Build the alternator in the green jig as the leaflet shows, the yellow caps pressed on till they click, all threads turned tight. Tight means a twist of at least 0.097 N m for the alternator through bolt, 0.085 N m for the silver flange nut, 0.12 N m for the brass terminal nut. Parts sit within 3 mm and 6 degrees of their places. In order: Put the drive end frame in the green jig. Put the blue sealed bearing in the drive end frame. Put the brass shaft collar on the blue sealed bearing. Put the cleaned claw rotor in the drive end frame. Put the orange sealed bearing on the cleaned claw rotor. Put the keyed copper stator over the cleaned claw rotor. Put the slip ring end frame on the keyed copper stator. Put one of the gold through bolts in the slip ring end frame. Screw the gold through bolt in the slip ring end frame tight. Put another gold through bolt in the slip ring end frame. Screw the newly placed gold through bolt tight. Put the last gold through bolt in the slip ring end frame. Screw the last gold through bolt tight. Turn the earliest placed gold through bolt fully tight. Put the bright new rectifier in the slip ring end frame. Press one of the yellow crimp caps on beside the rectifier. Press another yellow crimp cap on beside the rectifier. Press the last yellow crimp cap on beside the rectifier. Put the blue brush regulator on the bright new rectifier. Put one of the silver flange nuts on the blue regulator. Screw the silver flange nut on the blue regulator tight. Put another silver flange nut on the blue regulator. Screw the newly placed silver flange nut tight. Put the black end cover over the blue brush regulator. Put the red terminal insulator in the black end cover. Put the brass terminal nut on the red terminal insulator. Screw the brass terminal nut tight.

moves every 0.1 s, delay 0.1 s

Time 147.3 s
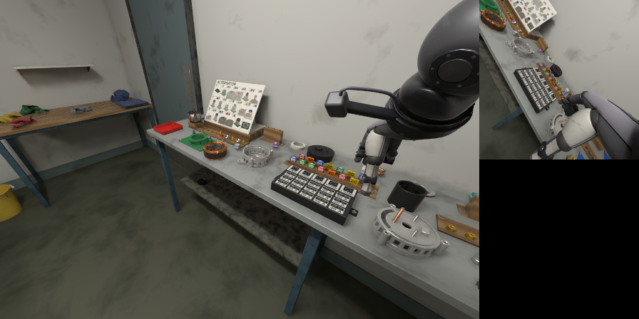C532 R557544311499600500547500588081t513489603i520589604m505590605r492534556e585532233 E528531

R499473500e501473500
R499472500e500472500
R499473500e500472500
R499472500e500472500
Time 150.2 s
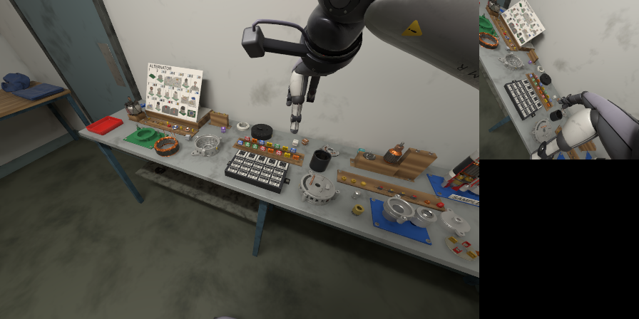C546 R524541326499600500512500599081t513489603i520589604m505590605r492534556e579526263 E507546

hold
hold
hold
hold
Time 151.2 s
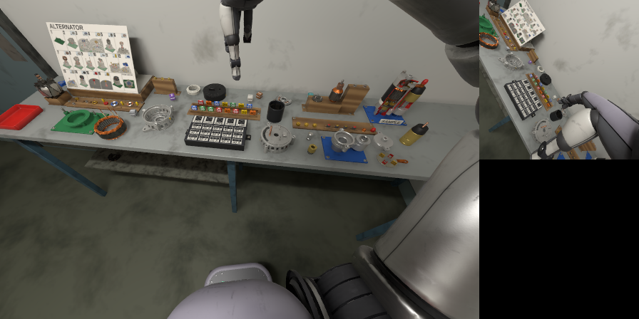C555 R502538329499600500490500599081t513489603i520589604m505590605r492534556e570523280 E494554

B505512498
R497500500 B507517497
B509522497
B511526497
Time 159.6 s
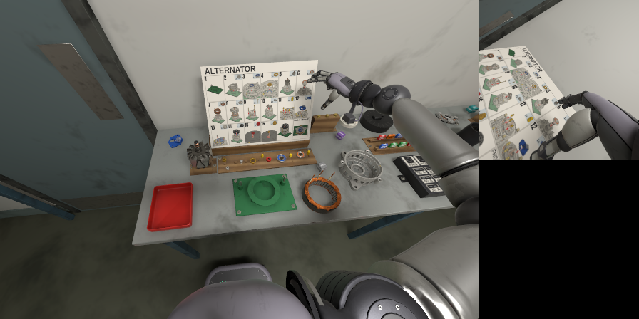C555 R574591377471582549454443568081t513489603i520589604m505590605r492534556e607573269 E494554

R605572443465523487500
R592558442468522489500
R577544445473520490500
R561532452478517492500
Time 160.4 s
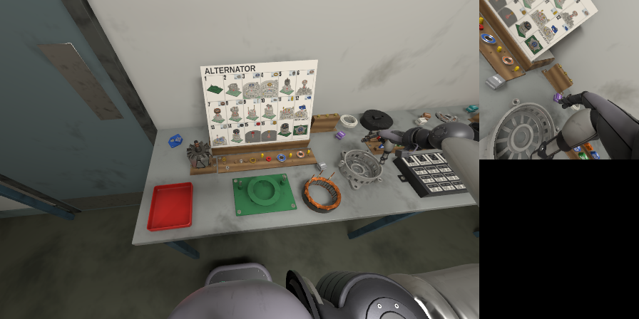C555 R623623346499600501482499598081t513489603i520589604m505590605r492534556e612575252 E494554

hold
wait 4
R498499501
hold
hold
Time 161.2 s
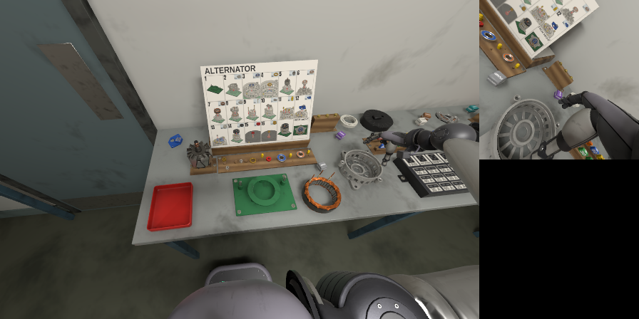C555 R624623346500600500483500598081t513489603i520589604m505590605r492534556e613575251 E494554

hold
hold
R499512500t500508501i500492501m500492500
R499525500t500511501m500489500
R499535500t500508501m500495500
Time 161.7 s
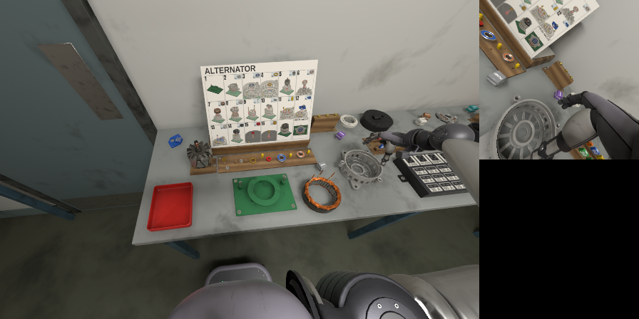C555 R624625346500600500483499598079t513493604i520584605m505586605r492534556e613575251 E494554

R499535500t500504500i500496500m500495500
R499524499t500514501i500492501m500493500r500500499
R499513499t500501500i500498500m500497500
hold
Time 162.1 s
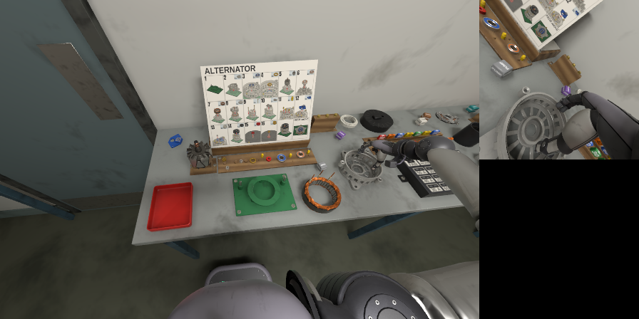C555 R624635346500600500483500598060t513505605i520577606m505577605r492534555e612576252 E494554

hold
hold
Rr500500501
R499505500
R499517500
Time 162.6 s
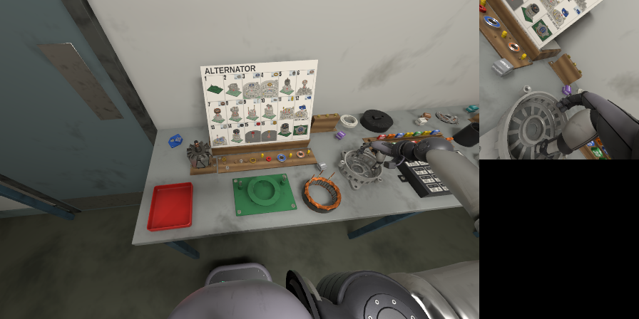C555 R624636346500600500483500599065t513500605i520578605m505578605r492534555e612576253 E494554

R499528500
R499534500499500499500
R499533500
R499528499
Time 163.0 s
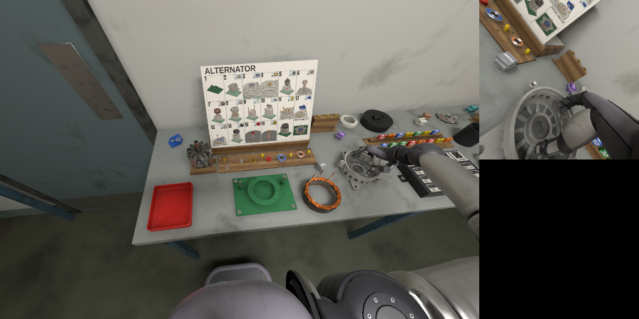C555 R624643346500600500483500598065t513500605i520578605m505578605r492534556e612577255 E494554

R499519499
hold
hold
hold
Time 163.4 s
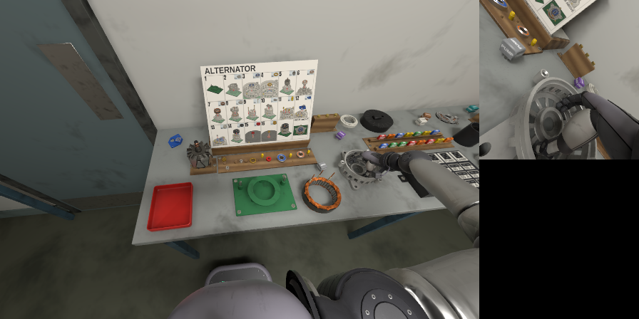C555 R624650346500600500483501599065t513500605i520578605m505578605r492534556e611578257 E494554

Rt500505500i500495500m500495500
hold
Ri500495500m500495500
R499499500t500504500i500495500m500495500
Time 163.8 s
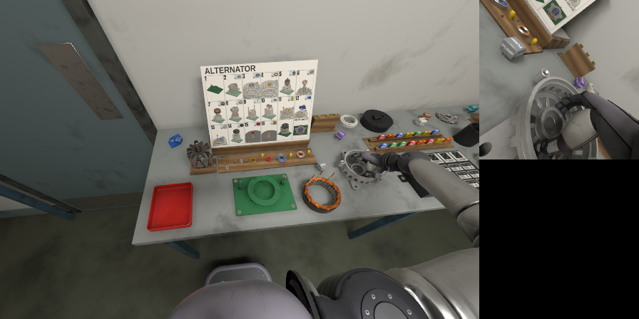C555 R624651346500600500483501599059t513503605i520575605m505575605r492534556e611578258 E494554

Rt500504500i500495500m500495500
Rt500504500i500495500m500495500
Rt500504500i500495500m500499500
Rt500512499i500495500m500494499r500500499
Rt501526496i499488499m500488497r500500497
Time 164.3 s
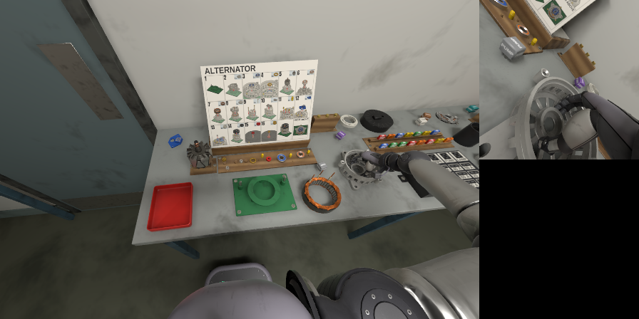C555 R624651346500600500483501599050t513507605i520569605m505570606r492534556e611578258 E494554

Rt503536491i499483497m499482495
hold
Rt503536490i498480497m500481495r500500498
Rm500481495r500500498
Rr500500498
hold
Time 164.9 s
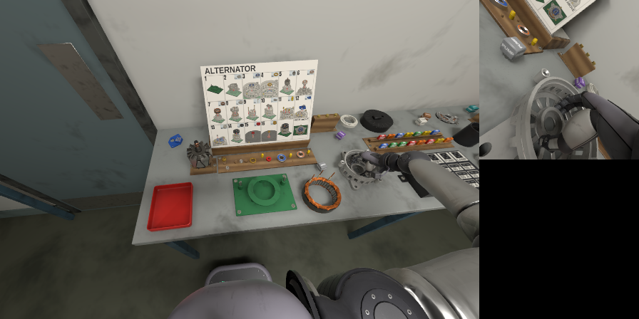C555 R624651346500600500483501599047t513509605i520568606m505569605r492534552e611578258 E494554

Ri498481496r500500498
hold
hold
Rr500501498
R499499499
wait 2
R499489499t502536489r500501499
R497477499
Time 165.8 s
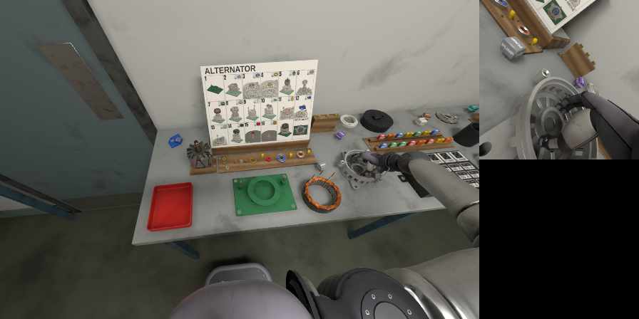C555 R624651346501600499483501599047t513509605i520568605m505569605r492535548e611578258 E494554

R492459498501503500500
R483446496501506500500
R471439492501511500500
R461440489500515500500
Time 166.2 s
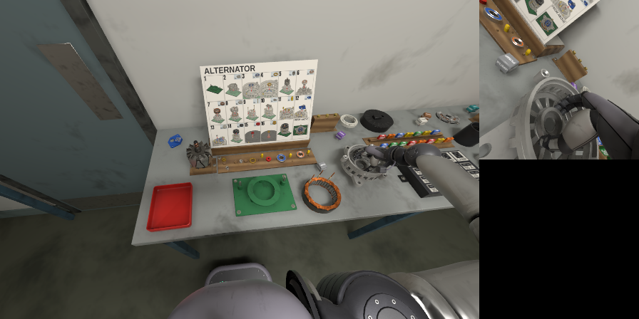C555 R621639345500600500486500599047t513509604i520568605m505569605r492536547e612577253 E494554

R453444487500519500500
R448448487500521500500
R444453486501523500500
R440459485501524500500
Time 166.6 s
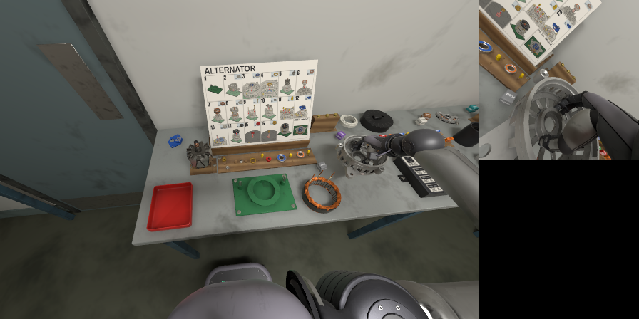C555 R607622341500600499506501600047t513509604i520568605m505569605r492536547e613576244 E494554

R437468483500526500500
R433476482500527500500
R431485482500527500500
R429492482500528500500
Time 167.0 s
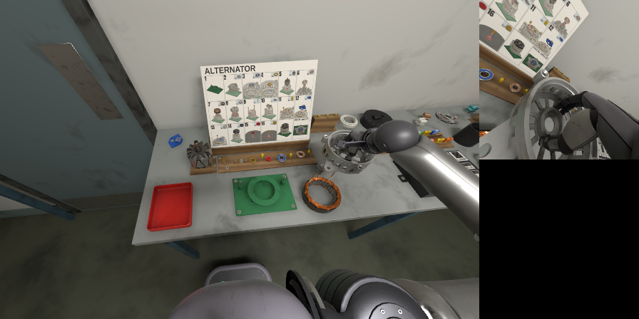C555 R587612335501600499534501594047t513509604i520568605m505569605r492536547e613576245 E494554

R429498482500528500500
R429502482500528501500e483492564
R431508482501528500500e475497571
R432515482500527501500e466500573
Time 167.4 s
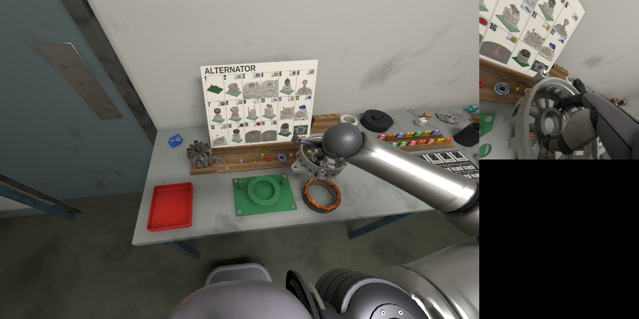C555 R564612330500600499561501579047t513509604i520568605m505569605r492536547e610573261 E494554

R434523482500526501500
R436529482500525501500
R438534482500524500500
R441536484500523500500
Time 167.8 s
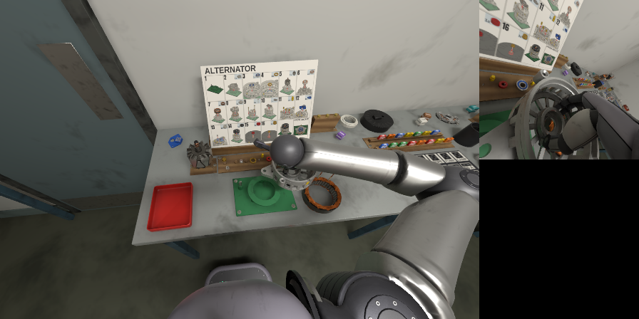C555 R543620324499600499581501559047t513509604i520568605m505569605r492536547e598574284 E494554

R450535486500520500500
R461531489500516500500
R476521492501510500500
hold
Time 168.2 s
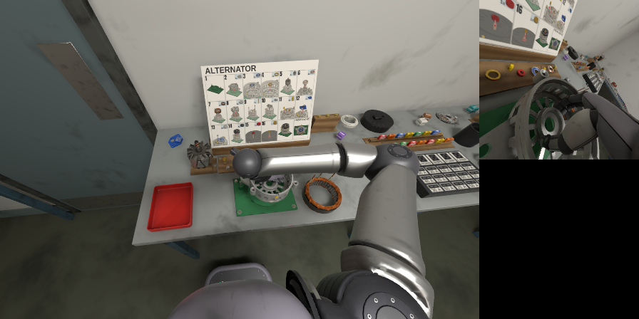C555 R528632319500600499592501540047t513509604i520568605m505569605r492536547e581577300 E494554

hold
hold
hold
Re498493501
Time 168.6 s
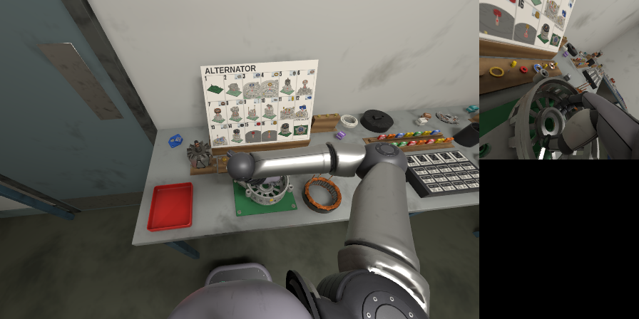C555 R526634319500600499593501538047t513509604i520568605m505569605r492536547e577578302 E494554

R499499500501500500500
R499501501502501501500e498491501
R499503500e499492501
R499505500e498493501
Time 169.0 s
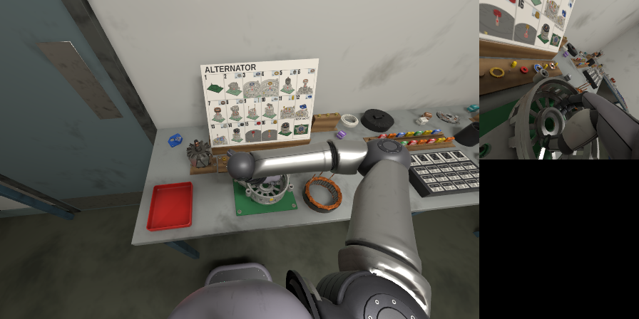C555 R526634319499600500593501537047t513509604i520568605m505569605r492536547e577576302 E494554

R499506499e497495502
R499505499e497495502
R499505499
R499505499
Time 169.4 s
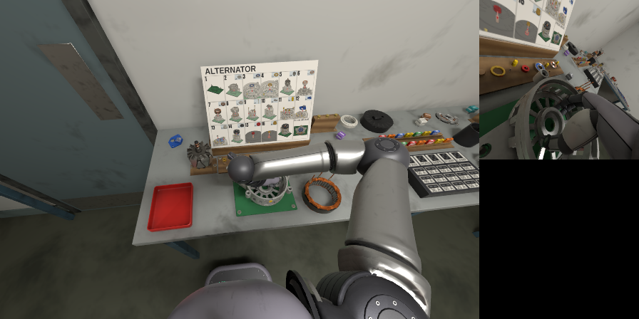C555 R526637319499600501593501537047t513509604i520568605m505569605r492536547e576575302 E494554

R499506499
R499505499
R499505499
R499505499
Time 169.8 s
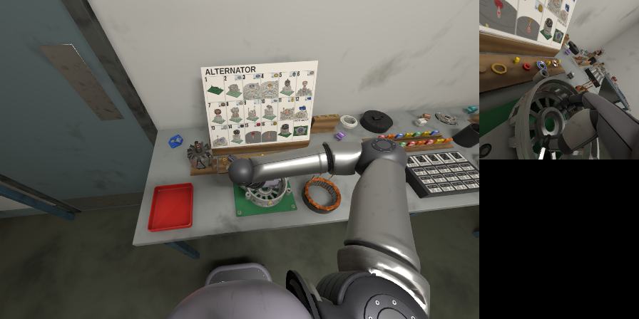C555 R526640319499600501593501537047t512509604i520568605m505569605r492536547e576576303 E494554

R499505499
R499505499
hold
hold
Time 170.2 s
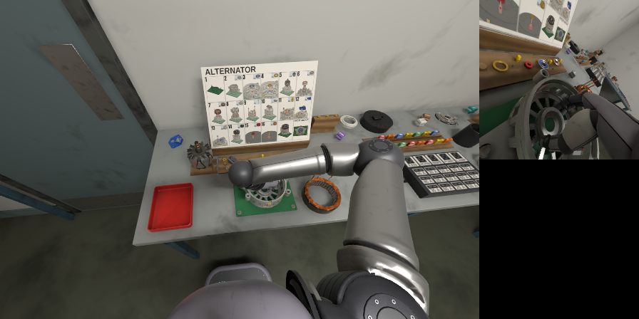C555 R526642319499600501593501537047t512509604i520568605m505569605r492536547e576577303 E494554

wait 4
R499498498
hold
hold
hold
R499500499t502528494i498485498m501486497
Rt501510499i499495499m500495499
R499499499t500499500i500501500m500501500e499494501
Rt500498500i500502500m499502500
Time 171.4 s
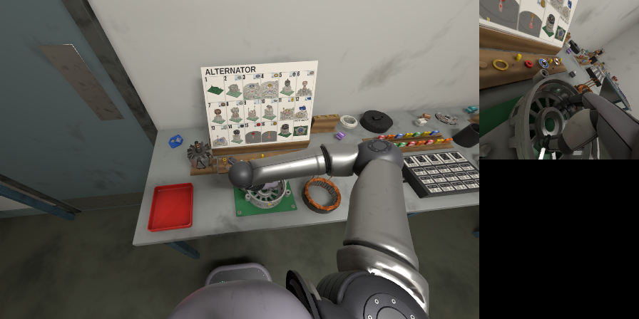C555 R526643319499600501593501537047t513509604i520569605m505569605r492536547e575577303 E494554

Rt500497500i500503500m500503500
Rt500497500i500504500m500504500
Rt500492500i500509500m500509500r500499504
Rt500495500i500505500m500505500r500498505
